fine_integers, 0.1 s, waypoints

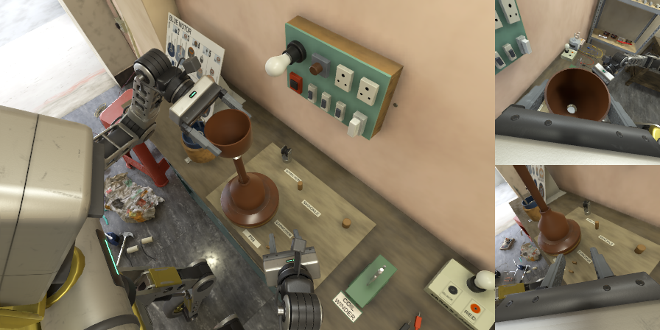R 416 -90 928, 36 76 -54, 90 -43 0, 48. L 425 95 1142, 31 -81 -50, -93 -36 -1, 96. Base. Camera 298 -295 1624, 19 52 -83, 83 -54 -14
41618,-9029,92774,-20195,-12703,-10942,4762,42520,9485,114237,19119,-13197,11062,9579,0,0,0

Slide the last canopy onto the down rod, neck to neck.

41600,-8927,92781,-20195,-12705,-10942,4762,42592,9631,111684,19115,-13191,11073,9257,19,0,-5
